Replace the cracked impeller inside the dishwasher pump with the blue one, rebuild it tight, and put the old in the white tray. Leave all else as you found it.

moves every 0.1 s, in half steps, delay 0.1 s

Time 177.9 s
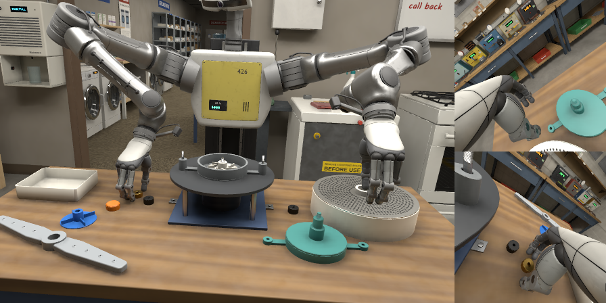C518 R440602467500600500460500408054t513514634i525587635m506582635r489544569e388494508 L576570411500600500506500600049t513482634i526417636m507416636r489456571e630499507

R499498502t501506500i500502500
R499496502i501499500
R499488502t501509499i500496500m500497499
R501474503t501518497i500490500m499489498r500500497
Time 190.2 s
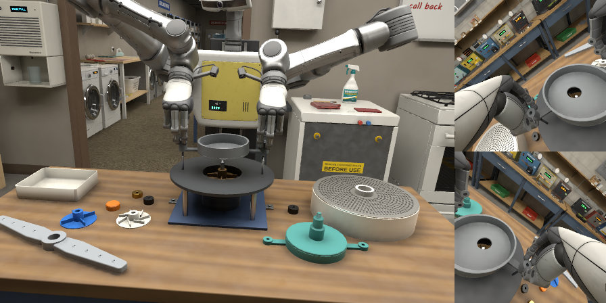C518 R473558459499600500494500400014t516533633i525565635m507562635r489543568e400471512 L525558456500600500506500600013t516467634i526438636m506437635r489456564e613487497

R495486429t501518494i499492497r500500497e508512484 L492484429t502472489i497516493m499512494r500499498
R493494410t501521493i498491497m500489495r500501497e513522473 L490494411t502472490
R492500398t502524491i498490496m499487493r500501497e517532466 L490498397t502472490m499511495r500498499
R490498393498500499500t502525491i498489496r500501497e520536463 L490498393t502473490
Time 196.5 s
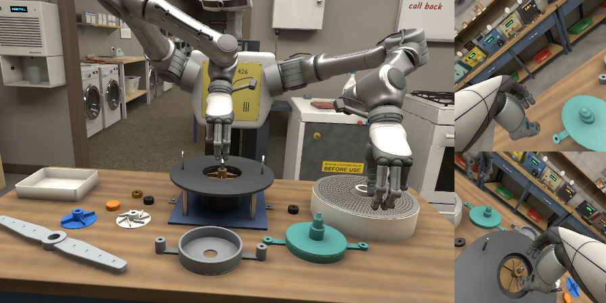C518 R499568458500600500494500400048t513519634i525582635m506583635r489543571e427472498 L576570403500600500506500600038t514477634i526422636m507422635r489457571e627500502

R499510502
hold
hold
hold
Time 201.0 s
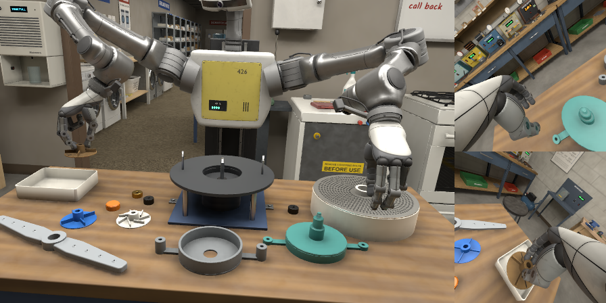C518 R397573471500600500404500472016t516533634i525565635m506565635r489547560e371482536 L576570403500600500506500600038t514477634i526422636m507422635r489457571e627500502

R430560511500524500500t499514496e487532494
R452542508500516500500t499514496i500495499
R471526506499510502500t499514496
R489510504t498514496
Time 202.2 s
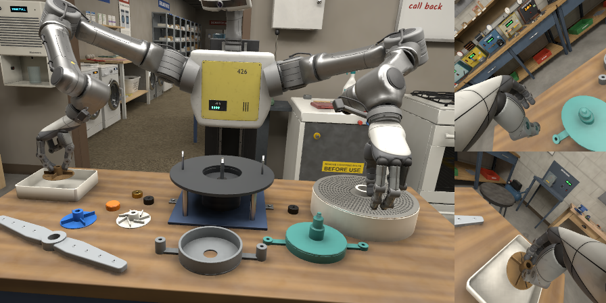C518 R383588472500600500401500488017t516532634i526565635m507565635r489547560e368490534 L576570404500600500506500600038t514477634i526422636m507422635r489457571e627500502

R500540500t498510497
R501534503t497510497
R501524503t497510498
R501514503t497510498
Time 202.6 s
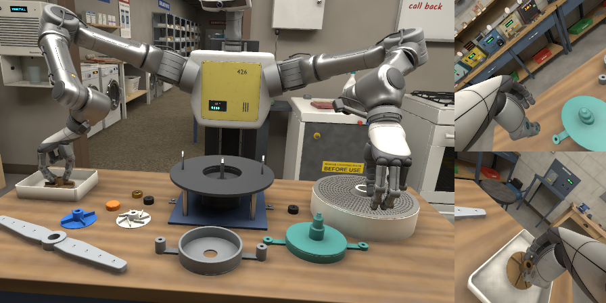C518 R383596472500600501401500488017t516532633i526565635m507565635r489547560e368494531 L576570403500600500506500600038t514477634i526422636m507422635r489457571e627500502

R502506501t497510498
Rt497510497
Rt497511497i499497500
Rt498513496i499496499m500492496
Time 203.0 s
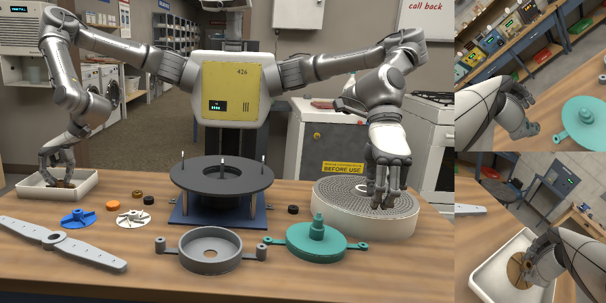C518 R383598472500600500401500488016t516532634i526565635m507565635r489547560e368495530 L576570404500600500506500600038t514477634i526422636m507422635r489457571e627500502

Rt498510497i499497499m500493497
Rt499503499i500499499m500498499
R499500502500502500500t500499500i500501500m499500500
Rm500501500
R501498503t500499500i500502500m500501500
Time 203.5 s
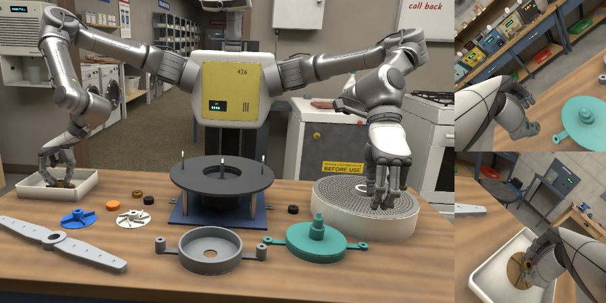C518 R383598472500600501401500489019t515531634i526566635m507566635r489547560e368495530 L576570404500600500506500600038t514477634i526422636m507422635r489457571e627500502

R501498503m500502500
Rt500497500i500504500m500503500
Rt499494500i500508500m500509500r500499503
Rt498491500i500511500m500512500r500497506
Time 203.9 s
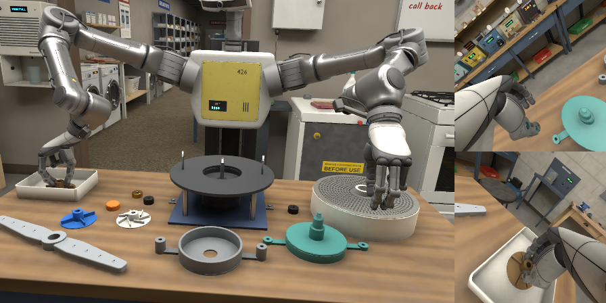C518 R383598472500600501401500489026t515528634i526570635m507570635r489547561e368495530 L576570404500600500506500600038t514477634i526422636m507422635r489457571e627500502

Rt498490500i500512500m500513500r500497507
Rt499493500r500498507
Rt500497500
Rr500500503
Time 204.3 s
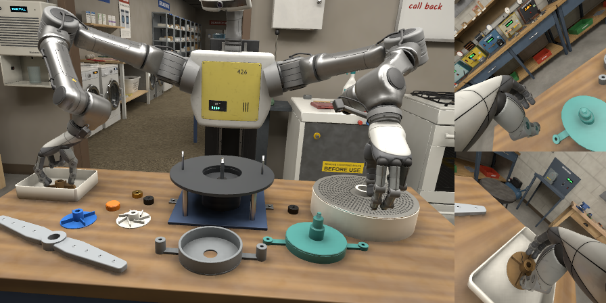C518 R383598472500600501401500489047t513519634i526582635m507582635r489543569e368495530 L576570404500600500506500600038t514477634i526422636m507422635r489457571e627500502

hold
Rr500500501
R501496503
R501494503
R501486503
R502478501
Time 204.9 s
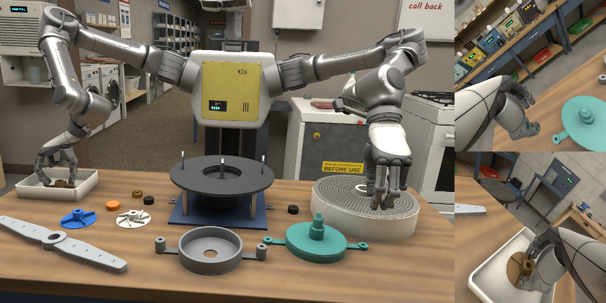C518 R383597472500600501401500489048t513519634i526582635m507583635r489543571e368494531 L576570403500600500506500600038t514477634i526422636m507422635r489457571e627500502

R504460497500496500500
R509448491500490500500
R521450475500480500500
R533464458500468500500
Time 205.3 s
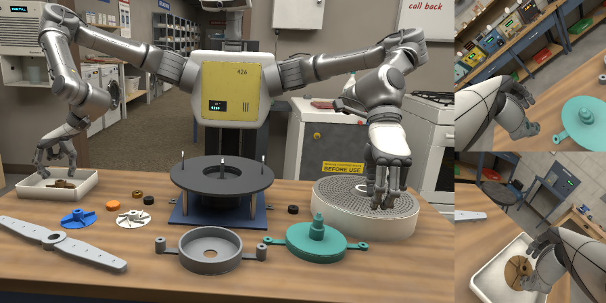C518 R384590471500600500401500486048t513519634i526582635m507583635r489543571e368492534 L576570403500600500506500600038t514477634i526422636m507422635r489457571e627500502

R548480437500452500500
R560492422500440500500e525492461
R565498416498434499500e530494457
R566498414498434499500
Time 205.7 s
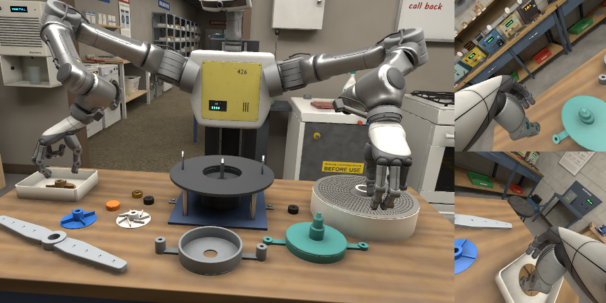C518 R395586457499600501413500451048t513519634i526582635m507583635r489543571e373489527 L576570403500600500506500600038t514477634i526422636m507422635r489457571e627500502

R564498418498434499500
R560500422498438499500
R552514434496448498500
R541524447497458496500
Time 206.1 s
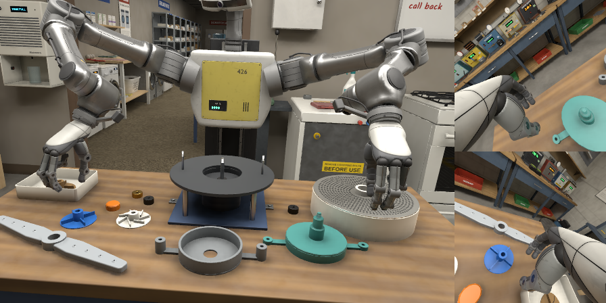C518 R407586440499600501443500418048t513519634i526582635m507583635r489543571e377491520 L576570404500600500506500600038t514477634i526422636m507422635r489457571e627500502

R528526465499470497500
R517518479498482499500
R506510492496492498500
R503502499
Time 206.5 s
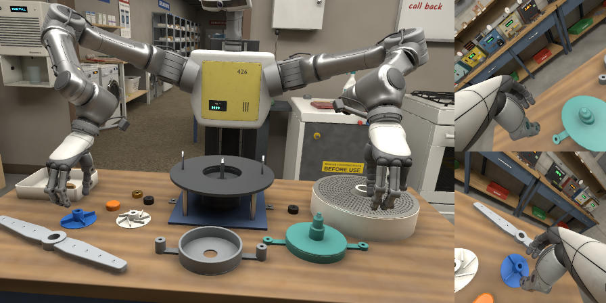C518 R413591433499600501459501409048t513519634i526582635m507583635r489543571e379494516 L576570403500600500506500600038t514477634i526422636m507422635r489457571e627500502

hold
R501498503500500500500
hold
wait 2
R499498502
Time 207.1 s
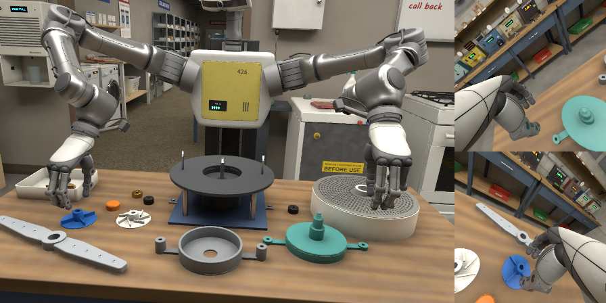C518 R413591432500600500460500408048t513519634i526582635m507583635r489543571e379494516 L576570403500600500506500600038t514477634i526422636m507422635r489457571e627500502

R500504500t501503500i500498500m500497500
R501514498t501505500i500496500m500495500
R504522497
R504528497t501504500i500496500m500496500
R503524499t500503500i500497500m500496500
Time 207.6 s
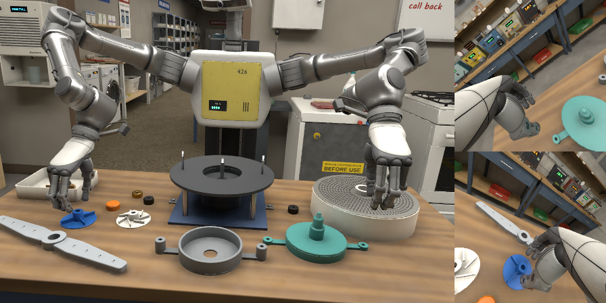C518 R413594432500600500460500408039t514523634i526579635m507578635r489543571e380497514 L576570403500600500506500600038t514477634i526422636m507422635r489457571e627500502

R500518500t500503500i500497500m500496500
R501512503t500503500i500497500m500496500
R501506503t501503500i500497500m500496500
R501502503t501503500i500497500m500496500
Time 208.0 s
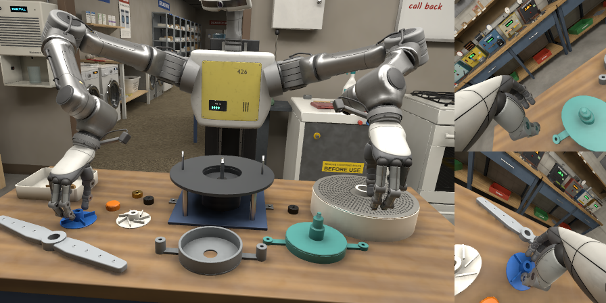C518 R413598431500600500460500408032t515526634i526575635m507574635r489543571e380498513 L576570403500600500506500600038t514477634i526422636m507422635r489457571e627500502

Rt501503500i500497500m500496500
Rt501503500i500497500m500496500
Rt500503500i500497500m500496500
Rt501503500i500497500m500496500
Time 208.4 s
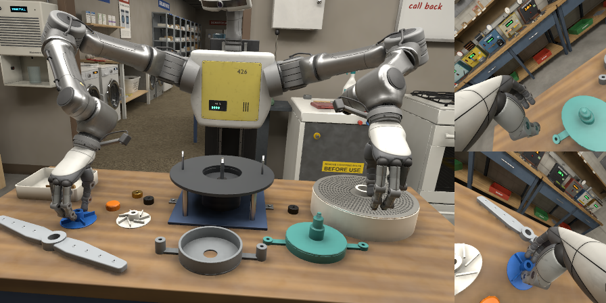C518 R413599431500600500460500408024t515530634i526572635m507569635r489543571e380499513 L576570403500600500506500600038t514477634i526422636m507422635r489457571e627500502

Rt501503500i500497500m500495500
Rt500499500i500497500m500501500
Ri500497501m500501500
R499494502i500497501
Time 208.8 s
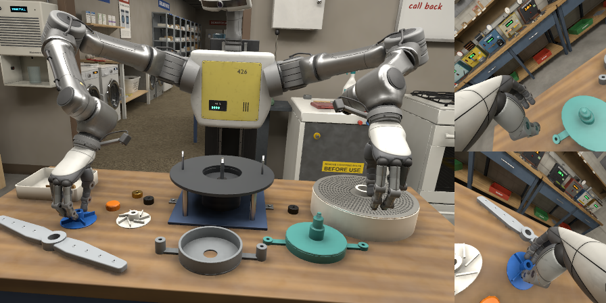C518 R413599431500600500460500408020t515531634i526568635m507566636r489543571e380499513 L576570404500600500506500600038t514477634i526422636m507422635r489457571e627500502

R501484503i500496500
R501466503i500494500
R501446503i500494500e501472512
R506428505i500494500
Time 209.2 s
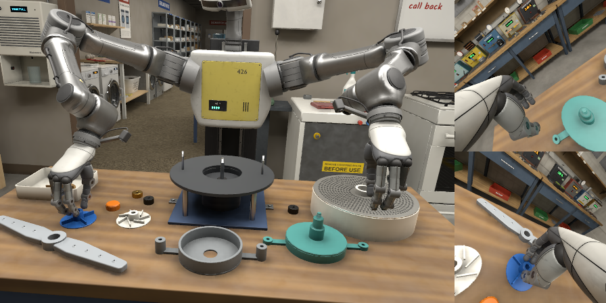C518 R414596431500600500460500408019t515530634i526563636m507567636r489543571e380497514 L576570403500600500506500600038t514477634i526422636m507422635r489457571e627500502

R519414507500498500500i500493500
R538410514500494500500t500506499i499497499m500497499
R557412521500492500500t500502500i499497499m500498500
R573418524500492500500t501504501m500495500
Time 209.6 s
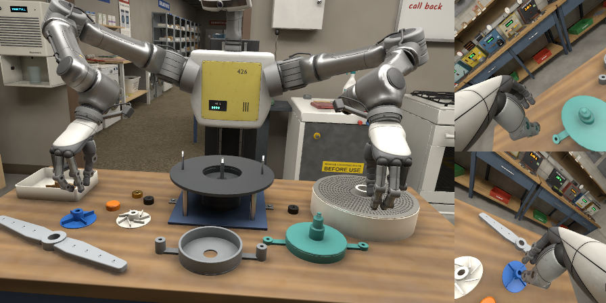C518 R419577433500600500462500407012t516532634i525555636m507566635r489543571e380487519 L576570404500600500506500600038t514477634i526422636m507422635r489457571e627500502

R581424526502492501500t500503501m500496500e529458496
R586428528502490501500t501505500m500495500e535458492
R588434529500490500500t501506500m500495500e536462491
R593446532500488500500t501506500m500495500e538468485
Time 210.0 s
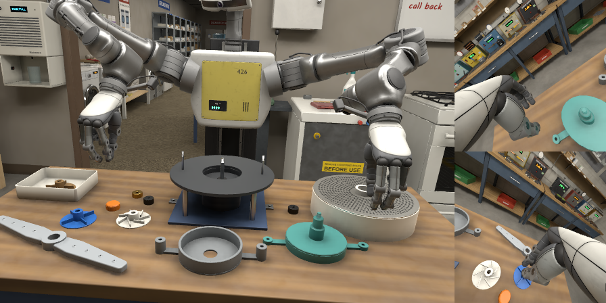C518 R435562438499600500468500405003t516536634i524550634m507561635r489543571e386478519 L576570403500600500506500600038t514477634i526422636m507422635r489457571e627500502

R597460534501488498500t501505500m500495500e544474477
R603476535503488499500t501506500
R605490535502488501500t501507500
R608498534500486500500t501507498i501501500m500498499r500500499
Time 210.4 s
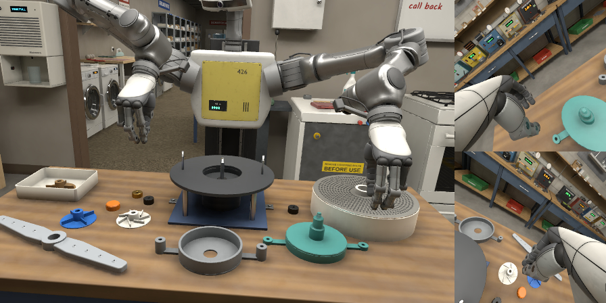C518 R456555445499600500476500403000t517541635i524552635m507555635r489543571e396473514 L576570404500600500506500600038t514477634i526422636m507422635r489457571e627500502

R607500536501486498500t501505498i501501500r500500498
R607498536501488498500i501501500e573484464
R606498538500488500500t501506499i500501500m500499500e578484467
R599502535500488500500t501507499i500501500m500499500r500501498e576490468
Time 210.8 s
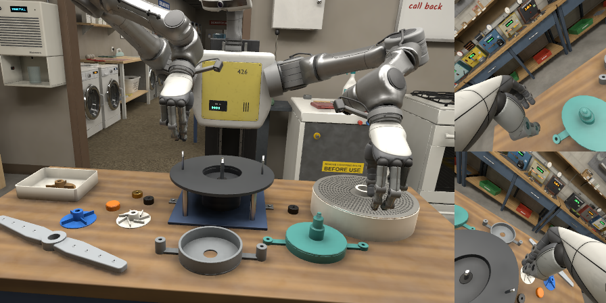C518 R478555451499600500485500401000t517542635i525552635m507554635r489543569e410469507 L576570403500600500506500600038t514477634i526422636m507422635r489457571e627500502

R589510532501488498500r500501497e568500469
R573520524499492497500t501504499i500502500r500500498
R553530519498494499500t501502499i501502500m500501500r500500501
R531530513500496500500i501502500r500499503
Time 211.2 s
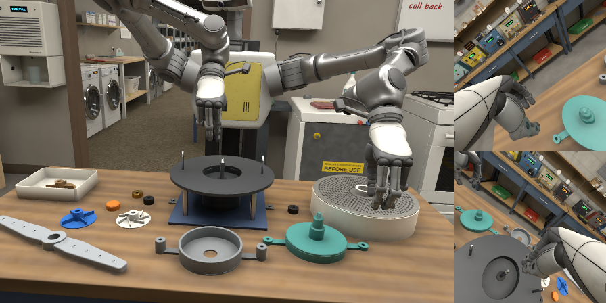C518 R495557457499600500492500400000t517542635i525552635m507554635r489544567e421468503 L576570404500600500506500600038t514477634i526422636m507422635r489457571e627500502

R515522510t501503498m499500500
R505512504t501505498m500499500r500500501
R498504504t501506498r500500499
R496500503i500501500r500501498
